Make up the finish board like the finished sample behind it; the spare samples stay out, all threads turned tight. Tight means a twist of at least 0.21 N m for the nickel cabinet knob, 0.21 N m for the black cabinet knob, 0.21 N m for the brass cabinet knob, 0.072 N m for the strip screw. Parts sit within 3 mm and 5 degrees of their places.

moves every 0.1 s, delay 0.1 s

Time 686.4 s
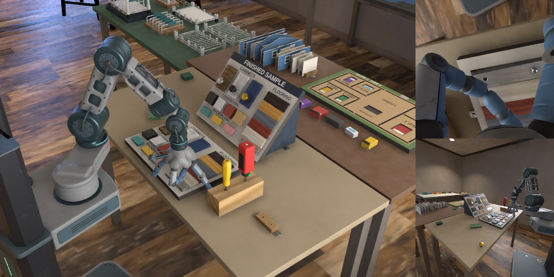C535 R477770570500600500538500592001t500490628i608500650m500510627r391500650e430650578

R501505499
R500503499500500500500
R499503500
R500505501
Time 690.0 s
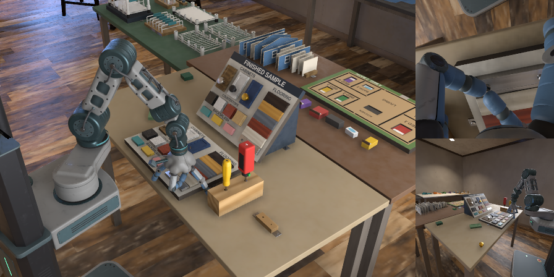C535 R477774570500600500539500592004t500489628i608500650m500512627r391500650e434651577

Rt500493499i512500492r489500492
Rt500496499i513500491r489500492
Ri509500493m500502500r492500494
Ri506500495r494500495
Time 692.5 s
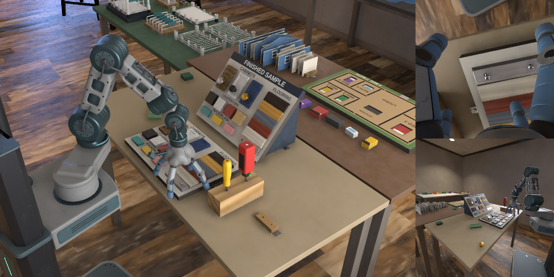C535 R477766570500600500539500592153t500412659i597500656m500585660r403500656e428648578

hold
R500485500t500508500i491500501m500493500r510500501
R501468500t500512500i487500500m500488500r513500501
R502453500500501500500t500511500r512500500
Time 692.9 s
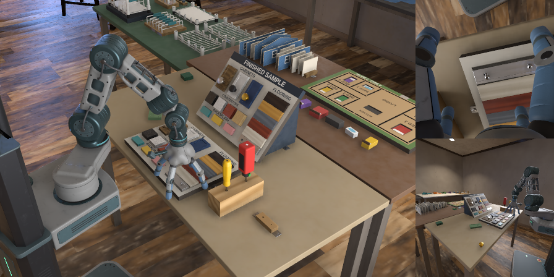C535 R477764570500600500539500592160t500409658i593500658m500591658r408500657e426648578

R505446499500503500500t500510499i490500499m500490499r511500499
R514444498500506500500t500511499i490500499m500490499r510500499
R522446497500510501500t500511500i489500500m500489500r511500500
R532450496500513501500t500512500i488500500m500488500r512500500
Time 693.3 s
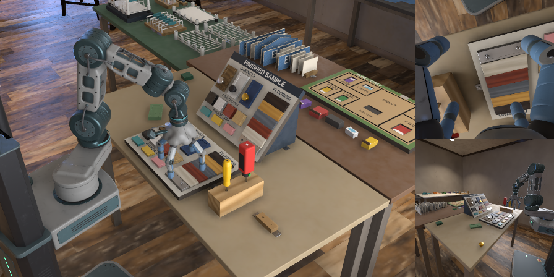C535 R479742570501600500543500590134t500424657i578500658m500577658r424500657e415644580

R539455495501515501500t500513500i488500500m500488500r513500500
R545461495501516501500t500512500i488500500m500488500r512500500
R550467494500517500500t500512500i488500500m500488500r512500500
R554474493500517500500t500512500i488500500m500488500r512500500
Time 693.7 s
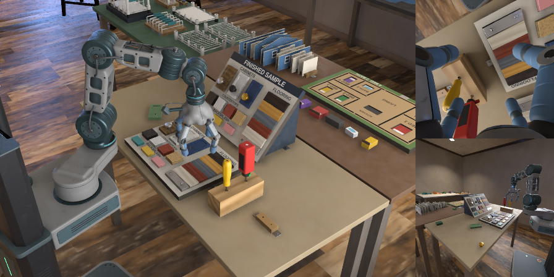C535 R495722568500600500561500579105t500440657i564500657m500563658r437500657e425645578

R557481493501516500500t500512500i488500500m500488500r512500500
R559490493501514500500t500512500i488500500m500488500r512500500
R558498493500512499500t500512500i488500500m500488500r512500500e557522488
R548505494500509499500t500505500i488500500m500488500r512500500
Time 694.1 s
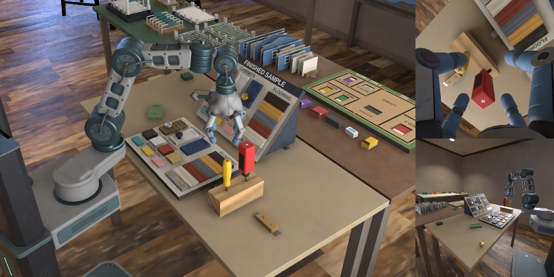C535 R518714566499600500577501563077t500454658i551500658m500550658r451500658e447650573

R535509495500506499500t500505500i489500500m500495500r505500500
R519507496t500503500i495500500m500494500r505500500
R507503499500501499500t500502499i498500499m500498499
Rt500505499i493500498m500490498r509500498
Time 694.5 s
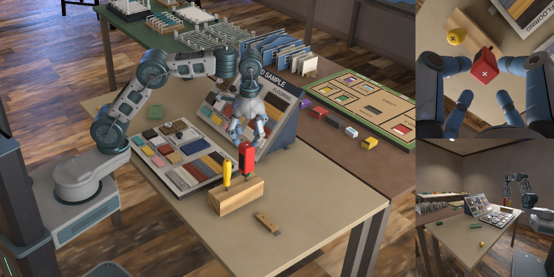C535 R533716564499600500583501556059t500462657i538500658m500540658r460500658e462657569

R500500500t500502499i496500499m500497499r503500499
R500502499t500505499i491500498m500492498r508500498
R500510499t500498501i502500501m500502501r498500501
R500518500500499499500t500498501r497500501
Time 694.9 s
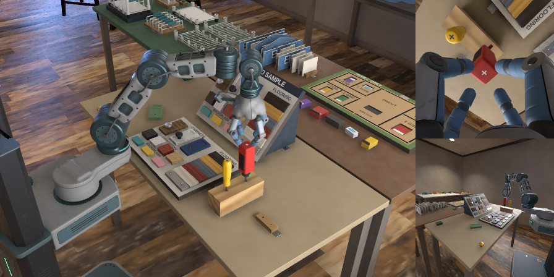C535 R534716564500600500583500555049t500466656i533500656m500534656r466500656e462657569

R500523500500498499500
R499523500500498499500
R499523500
R500523500
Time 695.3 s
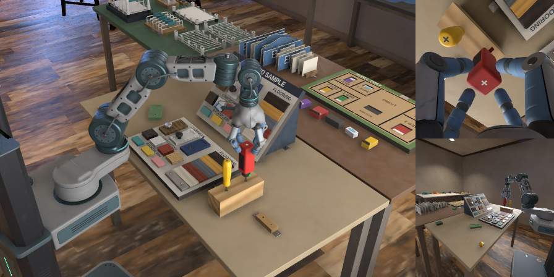C535 R534725564501600500582499557053t500464657i536500657m500536657r464500657e461658570

R500519500
R500514500
R500506500
hold
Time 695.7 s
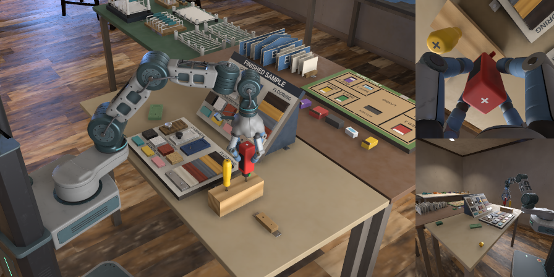C535 R534733564501600500582499557053t500464657i536500657m500536657r464500657e462659570

R500500500
hold
Rt500505500i495500500m500494500r505500500
Rt500512500i488500500m500488500r511500500
Rr512500500
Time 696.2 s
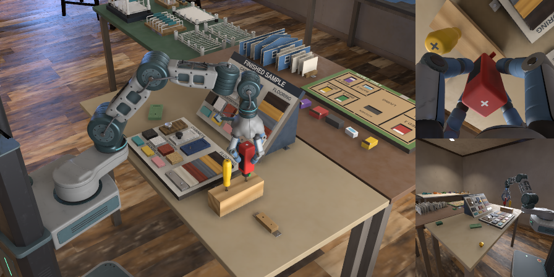C535 R534734564501600500582499557048t500466657i534500657m500534657r466500657e462659570

Rt500505498i491500497m500491497r509500497
Rt500512493i481500490m500479489r520500490
Rt500520489i469500482m500467481r531500482
R500498500t500521489i468500481m500467480r532500481
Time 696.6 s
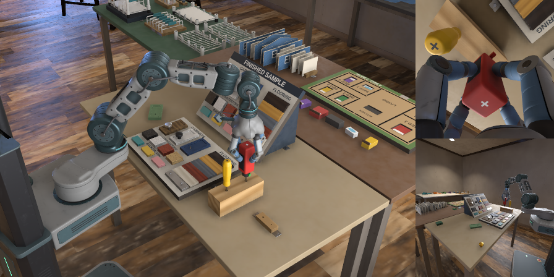C535 R534734564501600500582499557036t500472656i527500657m500528657r472500657e462659570

R499491500t500521489i468500481m500466480r533500481
R500480500
R500460500i468500481
R497445501
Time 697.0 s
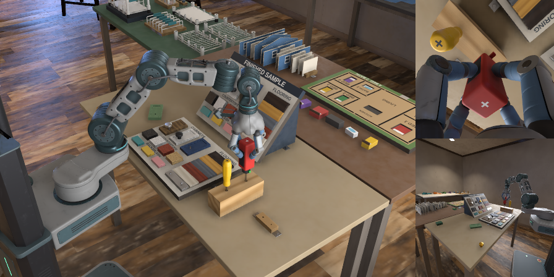C535 R534728564501600500582499557035t500473656i527500656m500527657r473500656e461658570

R479456506
R459479513
R445495519
R441502520
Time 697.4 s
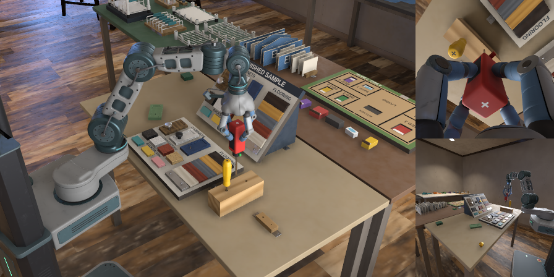C535 R522714568502600500582499557035t500473656i527500656m500527657r473500656e452652572

R441506519500500501500
R441507519
R441507520
R441506520
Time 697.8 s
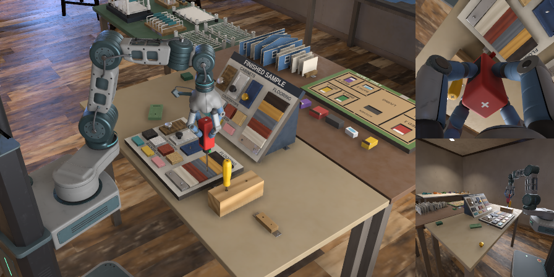C535 R497717576502600500582498557035t500473656i527500656m500527657r473500656e427645578

R442507520
R444508519
R453510515
R466511511
